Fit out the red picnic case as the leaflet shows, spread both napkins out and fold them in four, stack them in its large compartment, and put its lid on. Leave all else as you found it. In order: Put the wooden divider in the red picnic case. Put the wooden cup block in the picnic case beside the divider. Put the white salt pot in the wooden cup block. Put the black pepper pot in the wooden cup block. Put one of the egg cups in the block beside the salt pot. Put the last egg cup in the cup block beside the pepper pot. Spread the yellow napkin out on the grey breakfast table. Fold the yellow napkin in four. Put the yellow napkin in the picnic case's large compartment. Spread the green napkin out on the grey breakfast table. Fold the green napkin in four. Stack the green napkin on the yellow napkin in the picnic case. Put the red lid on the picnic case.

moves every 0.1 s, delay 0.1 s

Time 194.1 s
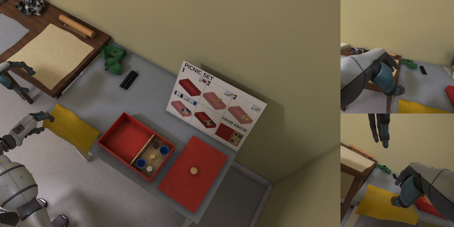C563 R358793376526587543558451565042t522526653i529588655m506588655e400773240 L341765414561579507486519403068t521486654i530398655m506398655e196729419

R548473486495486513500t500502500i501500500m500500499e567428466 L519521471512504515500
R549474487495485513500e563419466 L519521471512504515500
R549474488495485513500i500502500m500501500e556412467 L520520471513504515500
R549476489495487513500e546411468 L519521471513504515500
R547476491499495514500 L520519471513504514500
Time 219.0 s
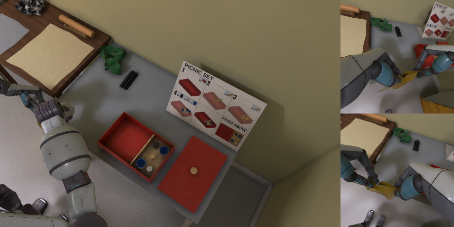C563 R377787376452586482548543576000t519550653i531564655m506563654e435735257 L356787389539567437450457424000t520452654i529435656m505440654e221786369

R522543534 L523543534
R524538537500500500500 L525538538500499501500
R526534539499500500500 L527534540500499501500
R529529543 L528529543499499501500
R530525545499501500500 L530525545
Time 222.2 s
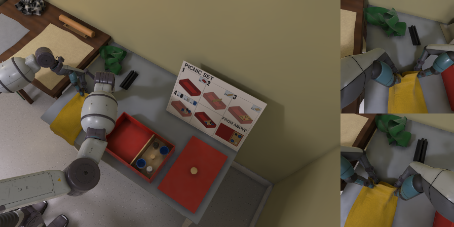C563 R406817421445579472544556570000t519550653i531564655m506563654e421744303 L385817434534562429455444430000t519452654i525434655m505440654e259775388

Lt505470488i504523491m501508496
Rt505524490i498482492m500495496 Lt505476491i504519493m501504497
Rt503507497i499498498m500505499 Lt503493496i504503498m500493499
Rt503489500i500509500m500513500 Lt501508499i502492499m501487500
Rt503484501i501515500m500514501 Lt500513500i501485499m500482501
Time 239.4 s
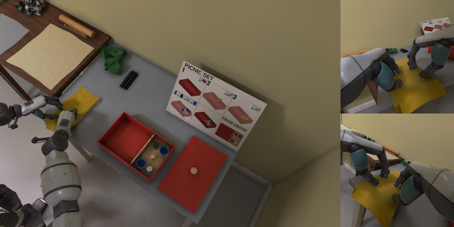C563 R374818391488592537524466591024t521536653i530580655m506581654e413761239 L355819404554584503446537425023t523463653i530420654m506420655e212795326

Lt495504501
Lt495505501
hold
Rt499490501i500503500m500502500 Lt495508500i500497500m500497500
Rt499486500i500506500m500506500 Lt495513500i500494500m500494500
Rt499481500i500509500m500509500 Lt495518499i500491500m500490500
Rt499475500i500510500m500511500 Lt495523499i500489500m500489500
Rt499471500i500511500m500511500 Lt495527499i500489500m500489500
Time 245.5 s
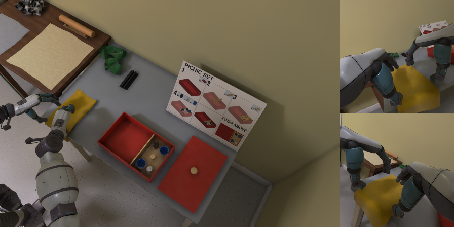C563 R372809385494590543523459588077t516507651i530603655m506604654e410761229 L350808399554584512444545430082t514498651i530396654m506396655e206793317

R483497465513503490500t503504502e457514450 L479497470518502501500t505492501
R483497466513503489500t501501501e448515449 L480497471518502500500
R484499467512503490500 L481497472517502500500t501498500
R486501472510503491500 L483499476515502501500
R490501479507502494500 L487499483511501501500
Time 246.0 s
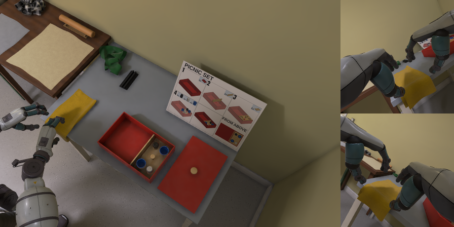C563 R365806370510578562518438576071t521512653i530603655m506604654e388766205 L340805385553577535441563450072t521488653i530396654m506396655e196787296

R495502490504501497500 L494501491506501500500
R499502497
hold
hold
hold
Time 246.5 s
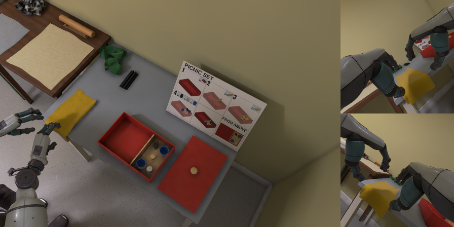C563 R363806366514574565517433572071t521512653i530603655m506604654e381768201 L338805382554574540441567456072t521488653i530396654m506396655e194785292

L499501499
L499501499
R500501499 L498502499
hold
hold
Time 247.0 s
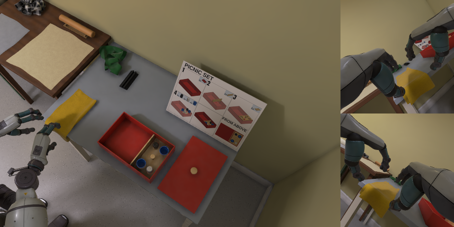C563 R363806366514574565517433572071t521512653i530603655m506604654e381768200 L338805382554574540441567455072t521488653i530396654m506396655e194785292

hold
hold
R500501500 Le495500508
Le491500516
L500501500e488499522
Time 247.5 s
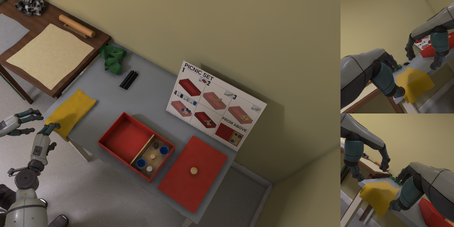C563 R363806365514574565517433572071t521512653i530603655m506604654e381768200 L338805382553574540441567456072t521488653i530396654m506396655e192785295

Le488499523
L500501499e488498525
Le488498526
R500500500 Le488497528
Le488497530
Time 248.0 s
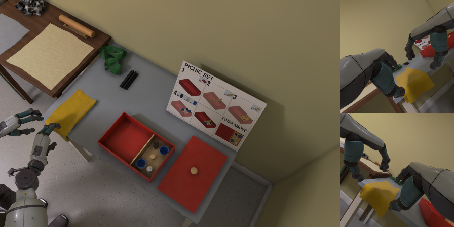C563 R363806365514574565517433572071t521512653i530603655m506604654e380768200 L338805382553574541441567455072t521488653i530396654m506396655e186784307

Le488496533
L500501499e488495535
L500500500e489494538
L499502499499500501500e490493540
Le491492543
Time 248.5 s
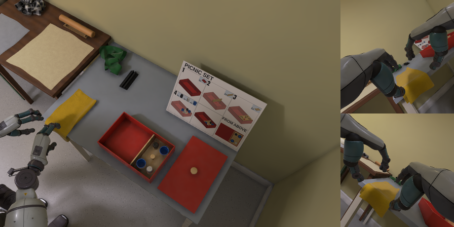C563 R363806365514574565517433572071t521512653i530603655m506604654e380768200 L338805382553574541441567455072t521488653i530396654m506396655e180782324

Le492491545
Le494489546
Le496488547
Le498487547
Le500486547
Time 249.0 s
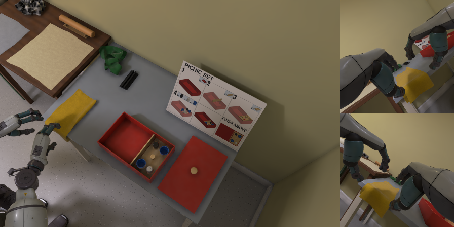C563 R363806365514574565517433572071t521512653i530603655m506604654e380768200 L338805382553574541441567455072t521488653i530396654m506396655e177777346

L500501500e502485547
Le504485546
Le506485544
L500500499e507484542
Le509483541
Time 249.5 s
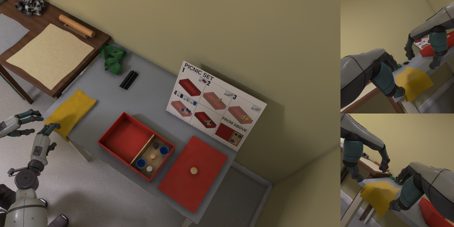C563 R363806365514574565517433572071t521512653i530603655m506604654e380768200 L338805382553574541441567455072t521488653i530396654m506396655e180769368

L499501500e511483540
Le512483538
Le513483537
Le515483535
L500501499e517483534
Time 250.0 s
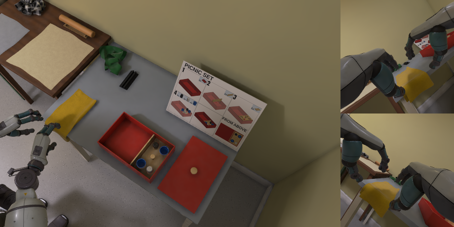C563 R363806365514574565517433572071t521512653i530603655m506604654e380768200 L338805382554574541441567455072t521488653i530396654m506396655e186761387

Le518482533
L500501500499500501500e519482532
Le520482530
Le521482529
L500500500e523481529
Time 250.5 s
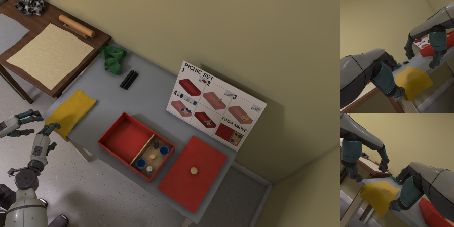C563 R363806366514574565517433572071t521512653i530603655m506604654e380768200 L338805382554574541441567455072t521488653i530396654m506396655e195752402

Le523481527
hold
Le507494508
hold
L500499500
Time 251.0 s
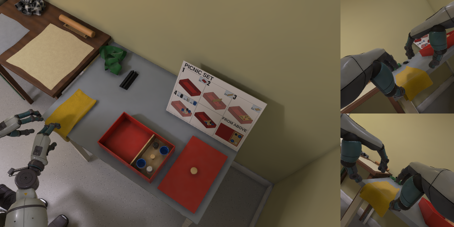C563 R363806365514574565517433573071t521512653i530603655m506604654e380768200 L338805382553574540441567455072t521488653i530396654m506396655e201747409

hold
hold
Re508497502
Re520493506
Re529489510
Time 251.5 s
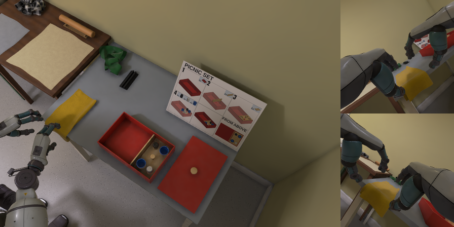C563 R363806365514574565517433572071t521512653i530603655m506604654e384766201 L338805382553574540441567455072t521488653i530396654m506396655e201747409

Re532487512
Re532486513
Re531486514
Re530486515
Re529486516
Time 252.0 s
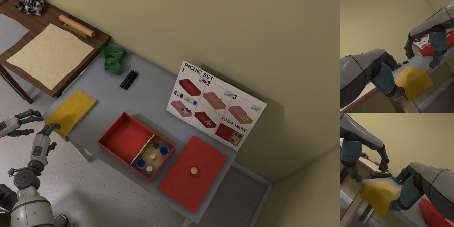C563 R363806365514574565517433572071t521512653i530603655m506604654e399760208 L338805382553575540441567455072t521488653i530396654m506396655e201747409

Re527486517
Re526486517
Re524486518
Re523487518
Re522487518
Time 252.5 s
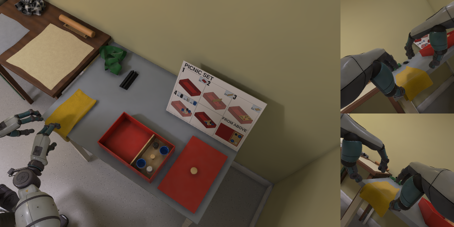C563 R363806366514574566517433572071t521512653i530603655m506604654e411753216 L338805382553574540441567455072t521488653i530396654m506396655e201747409

Re521487518
Re520487518
Re518487518
Re517488519
Re517488519
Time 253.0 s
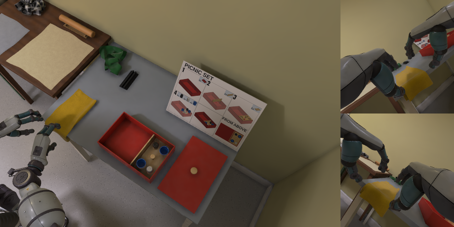C563 R363806366514574566517433572071t521512653i530603655m506604654e421747225 L338805382553574540441567455072t521488653i530396654m506396655e201747409

Re516488519
Re515488519
Re514487520
Re514488520
Re513488521
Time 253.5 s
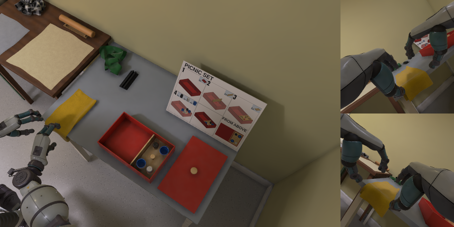C563 R363806366514574566517433572071t521512653i530603655m506604654e428741235 L338805382553574540441567455072t521488653i530396654m506396655e201747409

Re512489521
Re512488521
Re511488522
Re511488523
R499500500e510488523
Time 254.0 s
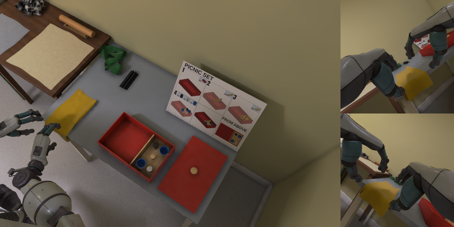C563 R363806365514574566517433572071t521512653i530603655m506604654e434735246 L338805382553574540441567455072t521488653i530396654m506396655e201747409

Re509488524
Re509487525
Re509487526
Re507490522
hold
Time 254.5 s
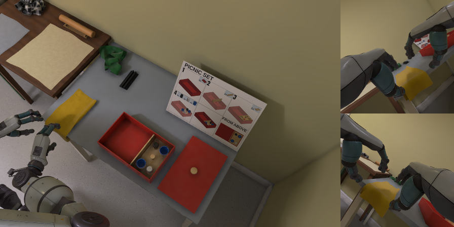C563 R363806365514574566516433572071t521512653i530603655m506604654e438729257 L338805382553574540441567455072t521488653i530396654m506396655e201747409

hold
hold
R503500511498500500500 L509500507499500501500
R507500524496500501500e502495515 L519501516498500503500
R512500540494500501500e503492526 L531502527497500505500e523492514
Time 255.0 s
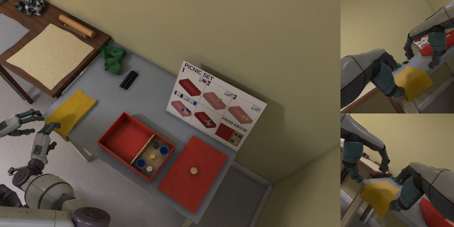C563 R364806369514576564517435574071t521512653i530603655m506604654e439728261 L341805384552576540440565454072t521488653i530396654m506396655e204747411

R514500548493500502500e503491531 L537503532496501506500e528490516
R513503547493500502500e502493532 L536506532496500506500e528492515
R511506538495500502500e500495527 L530508526496500505500e524495510
R507513523497500501500e498501518 L517514515e515500504
R504517510e496507510 L508517507e508504499
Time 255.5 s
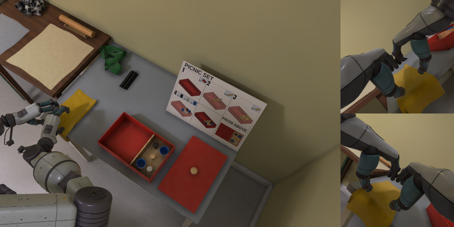C563 R370809389512582556518442580071t521512653i530603655m506604654e439725274 L356809398545582535435557450072t521488653i530396654m506396655e216744417

R501519501e496509505 L501518501
R500513500i500501500 L501513500
R500507501 L500508500
R501504502 L501507502
R504503506t501498500 L504506505t501505501
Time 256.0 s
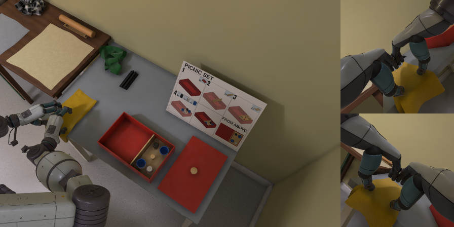C563 R370814389512582556518443580070t520514653i530604655m506604654e438728276 L356814398545583534434556450067t521484653i530397654m506396655e216745416

R507503510 L505506507t501506501
R509503513t501497500 L507506509t501507501
R509502513 L506505510t500508500i501499500
R506499509t500496500 L505503509t500508500i500499500
R504495505t500496500 L503499506t499508500
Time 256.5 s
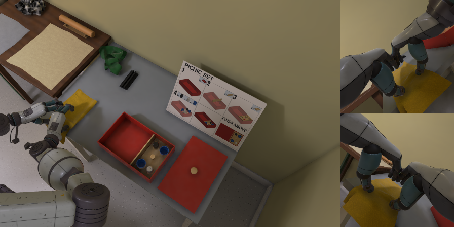C563 R372814393512582555519443580071t522513653i530604655m506604654e438727277 L358813400545583533434555450070t523487653i530396654m506396655e217745416

R501485499e504492498 L500490501e499496502
R497476493t500499500e506488494 L496480496e495493503
R490477477503500499500t500501500e504493484 L484478484503500497500t498501500e486496498
R484487460505500498500e501502473 L471485472503500496500t499497500e476503491
R481497446506500498500e498510466 L460494464504500494500t500496500e470508485
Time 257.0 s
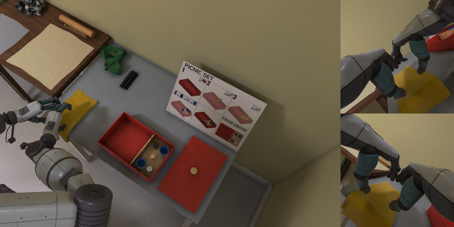C563 R370806386513580558518441578073t522511653i530604655m506604654e440725271 L353806395547581535435559451076t521492653i530396654m506396655e212744416

R480500445507500498500e496512466 L459496463505500493500e469509483
R484503453506500499500e495511472 L464501468504500495500e474509484
R488503466505500499500e496509480 L474501477503500496500t500499500e481507488
R494502482 L485501488
R497502493501500500500
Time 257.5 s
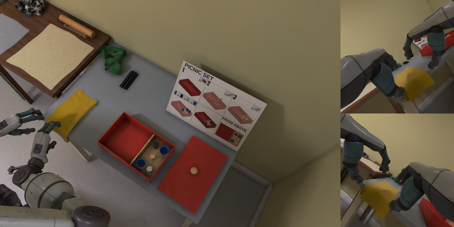C563 R363806366515575565516433573073t522511653i530604655m506604654e438729259 L338805382553574540441567455073t521489653i530396654m506396655e201747410

hold
hold
L500501500
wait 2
L501500501
hold
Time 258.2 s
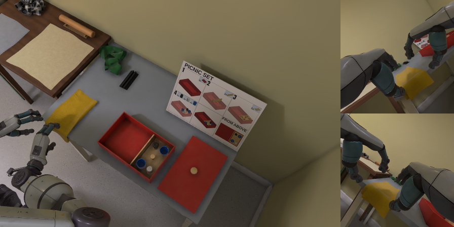C563 R363806366514574565517433573073t522511653i530604655m506604654e438729259 L338805382553574540441567455073t521489653i530396654m506396655e201747409

hold
hold
R504498511 L509499508
R509496524 L520497517e514497507
R516493540e503493521 L533495527e523495512
R520492549e504491527 L540495533e527494514
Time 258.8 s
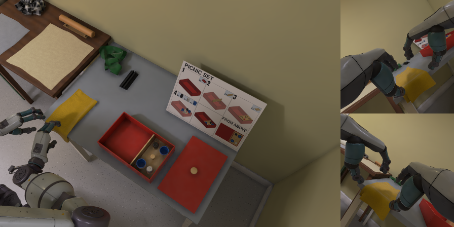C563 R365805372515574565517433572073t522511653i530604655m506604654e439728263 L343804386553574540441567455073t521489653i530396654m506396655e206746412

R523493553498500501500e504489528 L541496540499500502500e527492515
R526496552496500501500e504487527 L539497543498500503500e526488516
R529498550495500501500e504485527 L536499546497500505500e524484516
R531501549493500501500e503484527 L534502547496500506500e524483516
R532502549493500502500e503484528 L533503549495500506500e524482516
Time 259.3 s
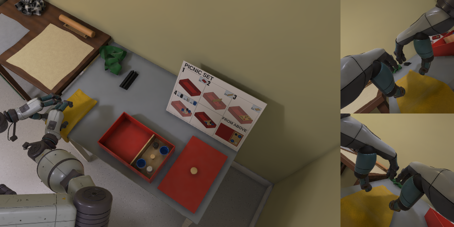C563 R377803397514578561517437576073t522511653i530604655m506604654e440721277 L362803407550578538438562453072t521489653i530396654m506396655e219740420

R532503550492500502500e502484529 L533503549495500506500e525482515
R532503549493500502500e500484531 L532503549495500506500e527482514
R531502547493500501500e498485531 L531504547496500506500e528482512
R525508538494500501500e496491527 L525509539497500505500e525488508
R518515528496500501500e495500522 L518515528498500503500e520497503
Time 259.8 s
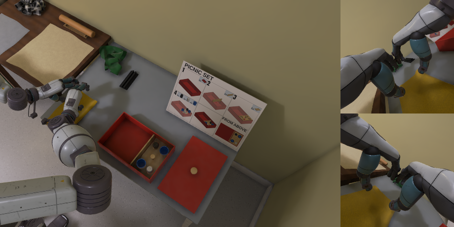C563 R393805422511585551519448583073t522511653i530604655m506604654e440714292 L378805431541585531432552448072t521488653i530396654m506396655e233732426

R511521515e494508515 L510521516
R505522508 L505522508
R502518502 L502518503500500500500
R500513501 L500514501
R500508500 L500510501
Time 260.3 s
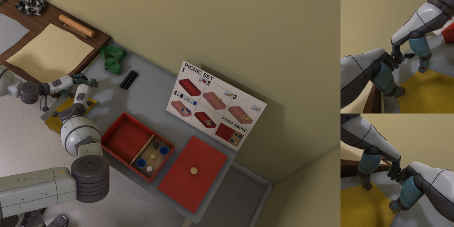C563 R397814428511587549519450584073t522511653i530604655m506604654e437719296 L382813438540587530431550447071t521487653i530396654m506396655e237735425

R501505501
R503505505t500499500 L503508504
R506504508500500500500 L505508507t501505500
R507504511 L506508509t502506501
R508503511t500497501 L506507510t501506501
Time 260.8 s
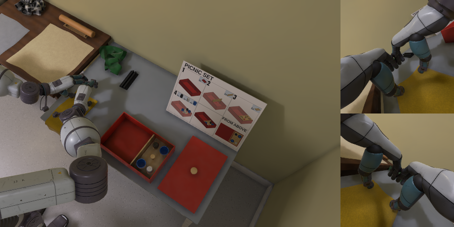C563 R397815429510587548519451585070t522514653i530604655m506604654e437719297 L382814438539588529430548447069t521485653i530396654m506396655e238734425

R506500509e499498504 L505505508t501506501
R505495505 L503501506
R502485501t499497500 L501491502t499504500e497496502
R497476495t499499500 L498481497
R489472483t500501500e509484487 L490474484t498501500
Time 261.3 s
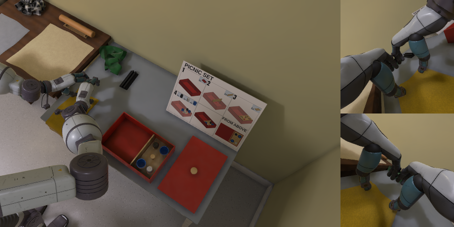C563 R399812431510587548519451585073t522511654i530604655m506604654e438716297 L383812440539588529430548447075t522491654i530396654m506396655e237732427

R480479470e508488482 L480478471t499498500
R472489458e507496477 L472488458t500497500
R469495453e505502474 L469495453e477505495
R468499451e504505474 L467499451e477508494
R467500451e503507475 L467500451t500499500e478509492
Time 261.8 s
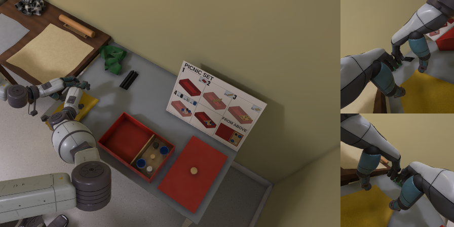C563 R387803413511586549519450584072t522512654i530604655m506604654e442713286 L372804423540587530431550448073t522489653i530396654m506396655e226732425

R467501450e502508476 L467499450e480511492
R467499450e501509477 L467499450e481511490
R468501449501500500500e499512476 L465500451501500499500e479513488
R470503448503500499500e497515473 L463501453502500497500e476516485
R474507445508500498500e494522468 L458505456505500493500e469519481
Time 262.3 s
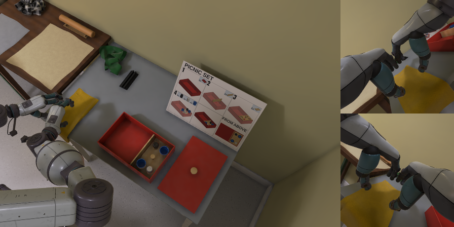C563 R372803388511586550519449584072t522512654i530604655m506604654e442719273 L356803398541586531432552448072t522488653i530396654m506396655e215738420

R478510445513500497500e492526465 L456508461508500490500e466521477
R483510453513500497500e491524470 L461508469508500490500e469518478
R487507465511500498500e492518479 L472505477506500491500e478513483
R493505482506500499500 L485504488
hold
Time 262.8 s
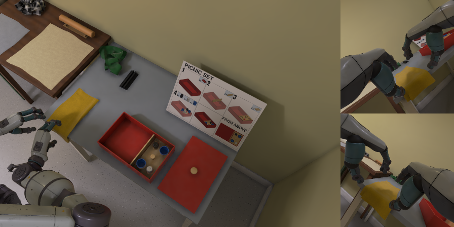C563 R363805366514575565517434573072t522512654i530604655m506604654e439728260 L338805382553575540440566455072t522488653i530396654m506396655e203746411

hold
hold
hold
R500509498504500499500t500496500i500504500m500505500 L500508498503500496500t500503500i500497500m500497500
R501518498509500498500 L501517498506500492500
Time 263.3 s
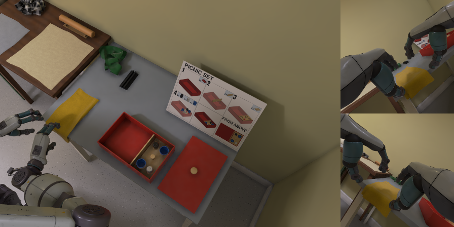C563 R363806366515574565517433572072t522512654i530604655m506604654e438729260 L338805382553574540441567455072t522488653i530396654m506396655e203746410

R501530497514500496500i500504500e486529506 L502529496509500488500m500497500e509524485
R502534498518500495500e482534511 L504533496511500486500e515528483
R501539497520500495500e477539514 L504537495512500484500e519531480
R502538498520500496500e474540515 L504536496512500484500e522532478
R502533500517500496500e475535515 L505531498510500486500e523527480
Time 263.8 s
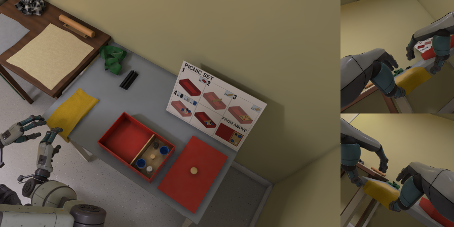C563 R364820365519552583512415551081t521508654i530609655m506609654e429746265 L340819381568553551458585468078t522491653i530393654m506393655e210760402

R503526505513500497500 L507525501508500489500e522522484
R506515513508501498500 L512515509505500493500e519512492
R508508520 L516509514e515505499
R510502524 L519502519e513499504
R509501525499500500500 L518501518e511498505
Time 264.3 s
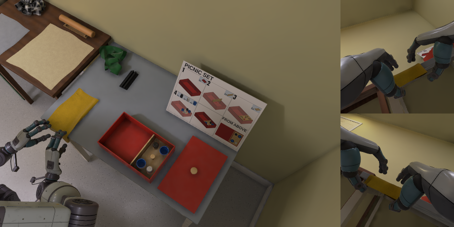C563 R366829371520537591509407536081t521508654i530609655m506609654e422753272 L346827385574537556471593478078t522491653i530393654m506393655e219766398

R509500523 L518500517e511498505
R508500520 L516500515e510499504
R505500513 L510500510
R502500505 L503500504
R500500500
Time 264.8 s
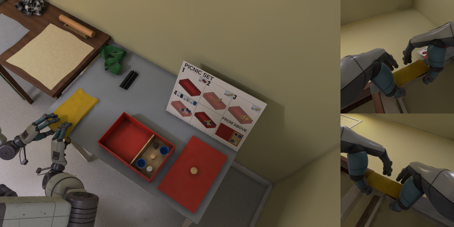C563 R370829381520537591509407536081t521508654i530609655m506609654e422753276 L353827392574537556470593478078t522491653i530393654m506393655e223765400

hold
hold
hold
hold
R500500501
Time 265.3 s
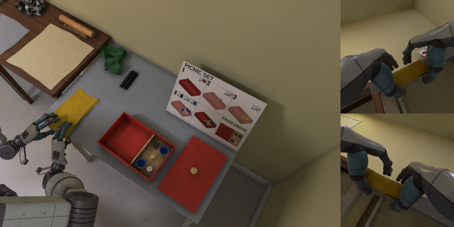C563 R370829381520537590509407536081t521508654i530609655m506609654e422753276 L353827392574538556470593477078t522491653i530393654m506393655e223765400

hold
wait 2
R500495500t500502500i500497500m500496500 L500496500t500497500i500504500m500504500
R500491499t500503500i500496500m500495500 L500492500t500495500i500505500m500505500
R499491497i500496500m500495500 L499491499i500505500m500505500
R497496494t500503500i500496500m500495500 L498494497t500496500i500505500m500505500
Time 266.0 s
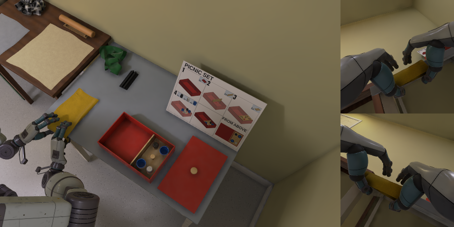C563 R370826381520537590509407536075t522510654i530605655m506604655e424751275 L353825392574538556470593477070t522487653i530397654m506397655e222764401

R495499492i500496500m500495500 L496497494t500496500i500505500m500505500
R495499491t500503500i500496500m500495500 L495498492i500505500m500505500
R494499490i500495500m500495500 L494500491t500497500i500505500m500505500
R494499490t500503500i500495500m500495500 L494499491t500496500i500505500m500505500
R494498491t500503500i500495500m500495500 L494498492i500505500m500505500
